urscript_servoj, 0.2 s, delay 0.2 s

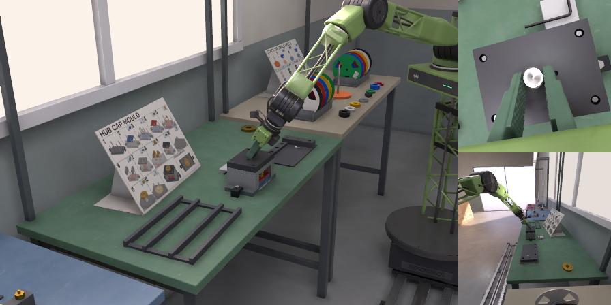R joints -20 69 61 -45 46 100, 1122 261 107, 35 -41 -84, -75 -66 0, 23. Torso joints 816. Base. Camera 1748 1817 788, -31 -88 -37, -94 34 -2
servoj([-0.3531, 1.2111, 1.0709, -0.7772, 0.8038, 1.7458])
rq_move(199)
set_torso([0.816])
set_base([0.000, 0.000, 0.0000])

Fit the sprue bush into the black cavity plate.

servoj([-0.3531, 1.2116, 1.0701, -0.7768, 0.8042, 1.7453])
rq_move(163)
set_base([0.000, 0.000, -0.0004])
